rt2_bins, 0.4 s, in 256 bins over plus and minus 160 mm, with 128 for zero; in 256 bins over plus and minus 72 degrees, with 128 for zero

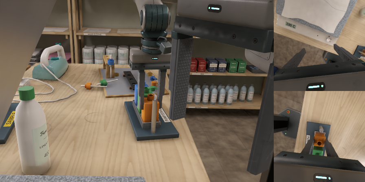R 492 150 946, 0 0 -100, 98 18 0, 45. L 443 598 1110, 0 0 -100, 50 -86 0, 128. Base. Camera 545 895 1278, -1 -93 -36, -100 0 3

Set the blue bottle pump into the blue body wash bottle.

0 128 128 129 128 128 128 139 128 128 128 128 128 128 0 128 128 128
